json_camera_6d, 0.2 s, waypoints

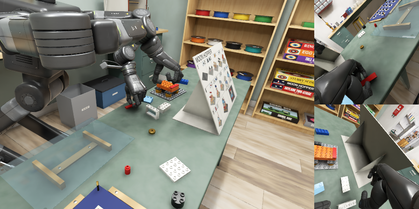R 38 -75 711, -7 87 48, 98 -2 19, 24, tips 17 19 106, 16 74 108, 6 43 74, -10 40 66, -22 39 59. L -105 9 798, -8 87 48, -60 -43 68, 4, tips 18 -32 107, 19 -59 108, 6 -44 67, -10 -40 59, -21 -39 54. Base. Camera 1173, 8 -87 -49
{"right": {"position": [0.038, -0.075, 0.711], "rotation": [-0.172, -0.485, 0.858, 0.982, -0.021, 0.185], "gripper": 0.024, "thumb": [0.017, 0.019, 0.106], "index": [0.016, 0.074, 0.108], "middle": [0.006, 0.043, 0.074], "ring": [-0.010, 0.040, 0.066], "little": [-0.022, 0.039, 0.059]}, "left": {"position": [-0.105, 0.009, 0.798], "rotation": [-0.797, 0.236, -0.556, -0.599, -0.428, 0.677], "gripper": 0.004, "thumb": [0.018, -0.032, 0.107], "index": [0.019, -0.059, 0.108], "middle": [0.006, -0.044, 0.067], "ring": [-0.010, -0.040, 0.059], "little": [-0.021, -0.039, 0.054]}, "base": [0.000, 0.000, 0.000]}

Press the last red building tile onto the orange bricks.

{"right": {"position": [0.038, -0.076, 0.711], "rotation": [-0.172, -0.485, 0.858, 0.982, -0.021, 0.185], "gripper": 0.024, "thumb": [0.016, 0.019, 0.107], "index": [0.016, 0.075, 0.108], "middle": [0.006, 0.043, 0.073], "ring": [-0.010, 0.041, 0.066], "little": [-0.021, 0.039, 0.058]}, "left": {"position": [-0.084, -0.037, 0.801], "rotation": [-0.775, 0.249, -0.581, -0.627, -0.419, 0.656], "gripper": 0.000, "thumb": [0.018, -0.036, 0.105], "index": [0.019, -0.054, 0.106], "middle": [0.006, -0.044, 0.065], "ring": [-0.010, -0.041, 0.058], "little": [-0.021, -0.040, 0.053]}, "base": [0.000, 0.000, 0.000]}
